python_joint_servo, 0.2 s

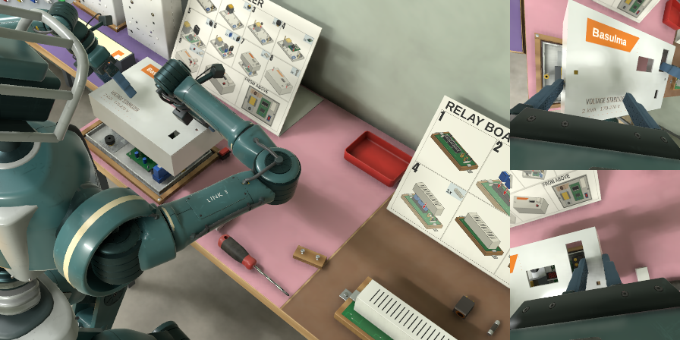R joints 87 19 -81 107 -115 96 86, 463 -9 173, 41 2 -91, -1 -100 -2, 27. L joints 71 76 -62 128 -86 71 47, 398 224 183, 27 -40 -88, -13 -92 38, 110. Torso joints 320. Base. Camera -229 -790 1214, 48 44 -76, 67 -74 0
right.servo_j([1.514, 0.323, -1.422, 1.873, -2.008, 1.670, 1.509])
right.gripper.move(0.027)
left.servo_j([1.236, 1.321, -1.087, 2.232, -1.496, 1.246, 0.813])
left.gripper.move(0.110)
torso.move(0.320)
base.move(0.000, 0.000, 0.000)

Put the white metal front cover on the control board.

right.servo_j([1.514, 0.244, -1.420, 1.840, -2.013, 1.673, 1.557])
right.gripper.move(0.000)
left.servo_j([1.208, 1.420, -1.071, 2.240, -1.426, 1.202, 0.711])
